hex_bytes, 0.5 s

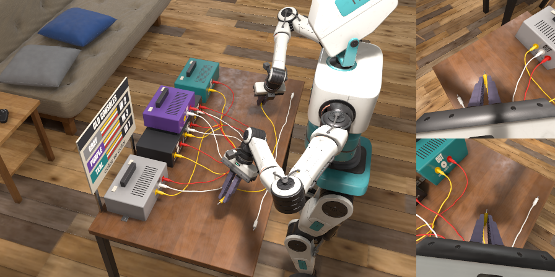R 234 1264 1533, -14 88 45, 98 7 17, 11. L 50 1227 957, -38 88 -28, -70 -7 71, 11. Base. Camera 1343, 0 70 72, 100 1 0

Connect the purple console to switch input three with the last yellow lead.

7A2461710A2C79554BFFF5CED1353F592784B29FFF800800800
